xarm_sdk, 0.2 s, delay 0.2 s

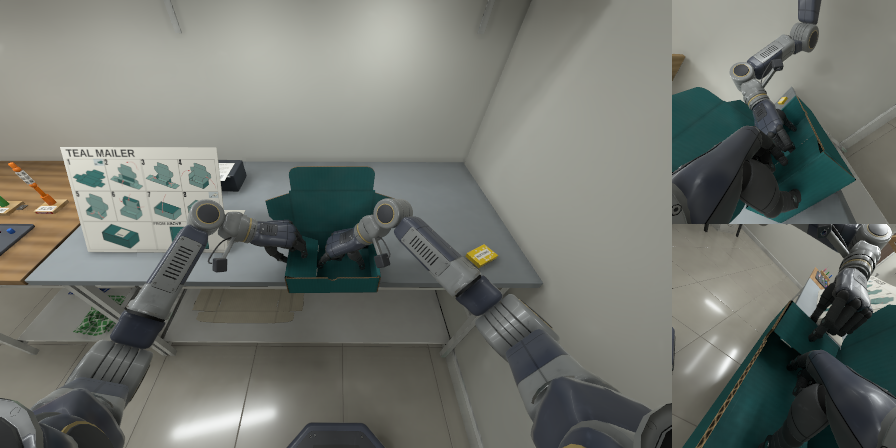R 527 -9 812, 8 1 -100, 2 100 1, 74, tips 15 -15 122, 15 105 124, 6 43 74, -10 40 66, -22 39 59. L 519 108 867, 16 -31 -94, -5 95 -32, 24, tips 15 -16 125, 15 -66 125, 6 -43 74, -10 -40 66, -21 -39 60. Base. Camera 110 1 1396, 71 0 -71, 1 -100 0
right.set_servo_cartesian([527.1, -8.7, 812.4, 179.4, 4.6, 178.6])
right.set_gripper_position(656)
right.move_thumb(14.7, -15.0, 121.6)
right.move_index(15.1, 104.8, 123.8)
right.move_middle(6.5, 43.5, 74.0)
right.move_ring(-9.9, 40.3, 65.9)
right.move_little(-21.5, 38.7, 59.2)
left.set_servo_cartesian([518.5, 108.0, 866.6, -161.2, 7.6, -174.4])
left.set_gripper_position(210)
left.move_thumb(14.9, -16.1, 124.5)
left.move_index(15.1, -66.2, 125.1)
left.move_middle(6.3, -43.3, 74.0)
left.move_ring(-9.7, -40.1, 65.9)
left.move_little(-21.3, -38.7, 59.5)
base.move(0.0, 0.0, 0.0)

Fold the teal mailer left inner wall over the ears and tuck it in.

right.set_servo_cartesian([526.3, -10.8, 796.9, 180.3, 4.1, 178.9])
right.set_gripper_position(520)
right.move_thumb(15.1, -7.7, 122.9)
right.move_index(16.1, 91.3, 127.6)
right.move_middle(6.5, 43.5, 74.1)
right.move_ring(-9.9, 40.4, 66.0)
right.move_little(-21.2, 39.5, 59.6)
left.set_servo_cartesian([519.5, 106.4, 852.0, -174.5, 8.1, -176.2])
left.set_gripper_position(33)
left.move_thumb(15.9, -23.6, 123.5)
left.move_index(16.1, -60.2, 123.2)
left.move_middle(6.3, -43.3, 71.0)
left.move_ring(-9.7, -41.1, 63.0)
left.move_little(-21.3, -39.7, 57.5)
base.move(0.1, 0.2, 0.0)
